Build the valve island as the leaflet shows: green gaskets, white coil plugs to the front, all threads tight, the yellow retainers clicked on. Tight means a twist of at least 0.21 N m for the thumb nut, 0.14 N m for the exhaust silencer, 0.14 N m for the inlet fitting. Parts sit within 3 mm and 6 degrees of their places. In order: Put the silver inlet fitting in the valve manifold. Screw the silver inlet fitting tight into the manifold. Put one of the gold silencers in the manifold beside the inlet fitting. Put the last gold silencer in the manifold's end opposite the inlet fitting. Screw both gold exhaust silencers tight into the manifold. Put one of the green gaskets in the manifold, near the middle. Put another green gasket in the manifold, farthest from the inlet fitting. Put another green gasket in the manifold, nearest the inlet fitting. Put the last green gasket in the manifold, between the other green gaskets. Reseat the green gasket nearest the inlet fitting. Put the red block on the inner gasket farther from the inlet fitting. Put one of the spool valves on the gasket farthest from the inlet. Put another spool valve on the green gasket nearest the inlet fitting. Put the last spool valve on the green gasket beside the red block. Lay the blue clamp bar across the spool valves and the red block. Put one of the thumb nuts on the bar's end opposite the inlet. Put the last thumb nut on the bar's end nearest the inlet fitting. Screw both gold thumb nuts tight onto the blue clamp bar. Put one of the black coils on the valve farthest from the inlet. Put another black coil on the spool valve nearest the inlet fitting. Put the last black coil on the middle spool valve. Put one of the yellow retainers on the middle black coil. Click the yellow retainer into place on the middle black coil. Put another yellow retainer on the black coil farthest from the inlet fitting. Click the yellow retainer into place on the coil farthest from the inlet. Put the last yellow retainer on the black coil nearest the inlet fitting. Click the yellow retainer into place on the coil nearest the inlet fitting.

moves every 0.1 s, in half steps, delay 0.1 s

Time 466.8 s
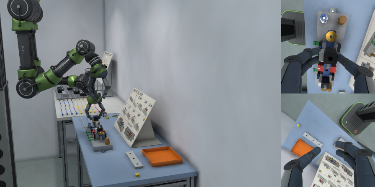C512 R450581605500600500412500547035t500474646i512526646m488526647e363573615 L429636697499600500595501532035t500526645i512474646m488474646e332573720

L497512499
L498512501
L498512501
L498514501
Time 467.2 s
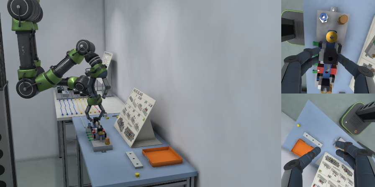C512 R450581605500600500412500547035t500474646i512526646m488526647e363573615 L429638697499600500595501532035t500526645i512474646m488474646e332573720

L498514501
L498514501
L498512501
L497512499
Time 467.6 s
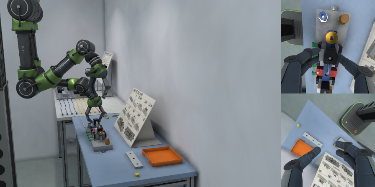C512 R450581605500600500412500547035t500474646i512526646m488526647e363573615 L429641697499600500595501532035t500526645i512474646m488474646e332573720

L497512499
L497510499
L498508501
L498506501
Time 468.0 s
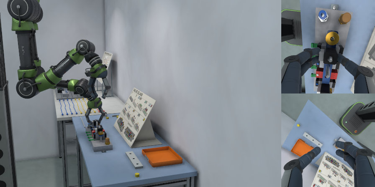C512 R450581605500600500412500547035t500474646i512526646m488526647e363573615 L429643697499600500595501532035t500526645i512474646m488474646e333573720

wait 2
Lt500489498i500510498m500509498
Lt500496499i500504499m500504499
Lt500500499i500500499m500500499
Lt500501500i500499500m500499500
Lt500502500i500498500m500498500
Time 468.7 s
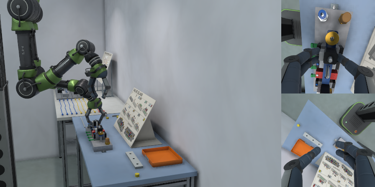C512 R450581605500600500412500547035t500474646i512526646m488526647e363573615 L429643697499600500595501532038t500528645i512473646m488473646e333573720

Lt500503500i500497500m500497500
Lt500508500i500492500m500492500
Li500493500
Lt500505501m500496501
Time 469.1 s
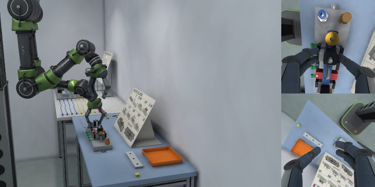C512 R450581605500600500412500547035t500474646i512526646m488526647e363573615 L429644697499600500595501532048t500533645i512468646m488468646e333573720

hold
L498496501
L498488501
L498476501
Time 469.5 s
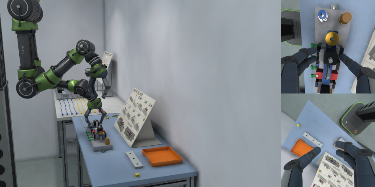C512 R450581605500600500412500547035t500474646i512526646m488526647e363573615 L429643697499600500595501532054t500536646i512465646m488465647e333573720

L498452501
L497428499
L497406499
L497392499
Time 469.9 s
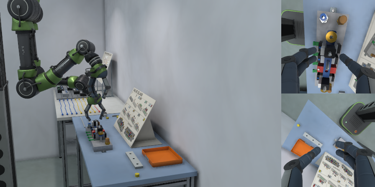C512 R450581605500600500412500547035t500474646i512526646m488526647e363573615 L429632697499600500595501532054t500536646i512465646m488465647e331573721

L498386501
L498386501
L498392501
L498404501
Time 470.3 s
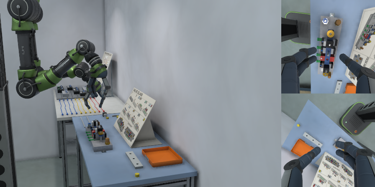C512 R450581605500600500412500547035t500474646i512526646m488526647e363573615 L429613697499600499595501532054t500536646i512465646m488465647e333573720

L497428499
L497452499
L497474499
hold
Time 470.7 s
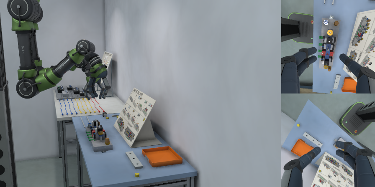C512 R450581605500600500412500547035t500474646i512526646m488526647e363573615 L429603697499600500595501532054t500536646i512465646m488465647e335573719

hold
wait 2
R498508501e500508500 L498508501e502508499
R498522501e500522500 L498522501e500522500
R498540501e500538500 L498540501e500538500
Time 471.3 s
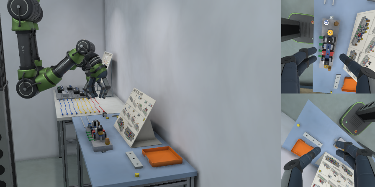C512 R450582605500600500412500547035t500474646i512526646m488526647e362574615 L429603697499600500595501532054t500536646i512465646m488465647e335574719

R497554499e496548500 L496554502e498548501
R497560499e494552501 L498560501e498552501
R496558500e496552500 L498560501e498552501
R496552502e498552501 L497554499e500552500
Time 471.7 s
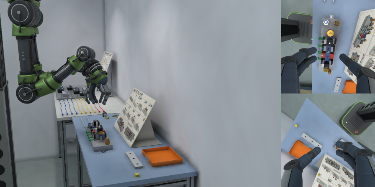C512 R450591605500600500412500547035t500474646i512526646m488526647e361583615 L429613697499600500595501532054t500536646i512465646m488465647e335582719

R496550502e500552500 L496550500e500552500
R498548501e503552501 L497548499e500552500
R498550501e502552499 L498550501e502552499
R498548501e503552501 L498548501e502552499
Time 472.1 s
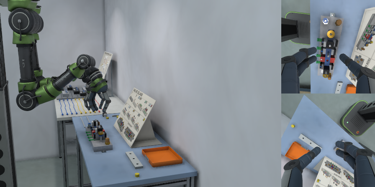C512 R450600605500600500412500547035t500474646i512526646m488526647e361592615 L429622697499600500595501532054t500536646i512465646m488465647e335592719

R498540501e507552501 L498540501e504552498
R497524499e509538500 L498524501e504538498
hold
hold
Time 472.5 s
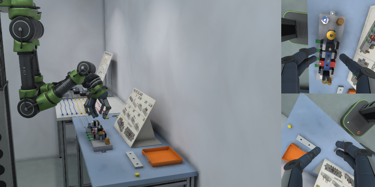C512 R450607605500600500412500547035t500474646i512526646m488526647e363599615 L429628697499600500595501532054t500536646i512465646m488465647e335599719

hold
hold
L497500513500496500500
L498500528500490500500
L497500557500476500500
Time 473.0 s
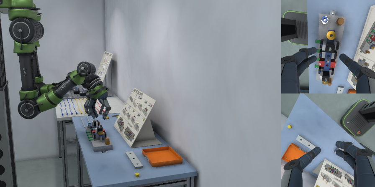C512 R450607605500600500412500547035t500474646i512526646m488526647e363599615 L429628698499600500594501533054t500536646i512465646m488465647e335599719

L497500584500464500500
L498500617500452500500
L498500640502442499500
L499500655502436499500
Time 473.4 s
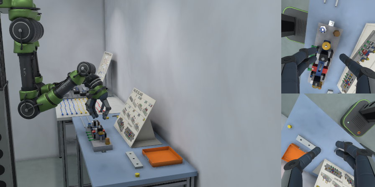C512 R450607605500600500412500547035t500474646i512526646m488526647e363599615 L429628714499600499585502553054t500536646i512465646m488465647e334599720

L497500660503432501500
L498498662503432501500
L498498662503432501500
L499500664504432500500
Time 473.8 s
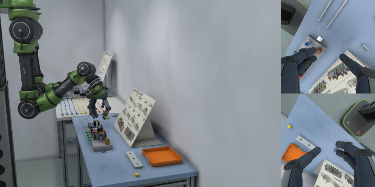C512 R450607605500600500412500547035t500474646i512526646m488526647e362599615 L430629741499600498557502582054t500536646i512465646m488465647e339598722

L499502664504432500500
L499510664504432500500
L498520662503432501500
L498536662503432501500
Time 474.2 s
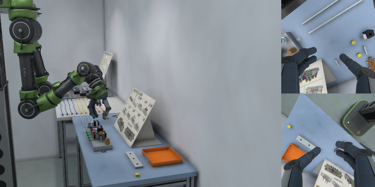C512 R450607605500600500412500547035t500474646i512526646m488526647e362599615 L430630770499600499520501598054t500536646i512465646m488465647e350597728

L498552657502434499500
L498568644504440498500
L498578622504450498500
L498574590503462501500
